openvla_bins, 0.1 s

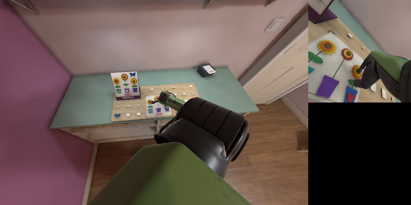R 95 -2 854, 23 57 79, 2 -82 58, 15, tips 15 25 124, 15 68 125, 6 44 74, -10 40 66. Base. Head -46 57. Camera 756, 0 -54 -84

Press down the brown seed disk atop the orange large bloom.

128 128 128 128 128 128 41 128 128 128 128 128 128 128 128 128 128 128 128 128 128 128 128 128
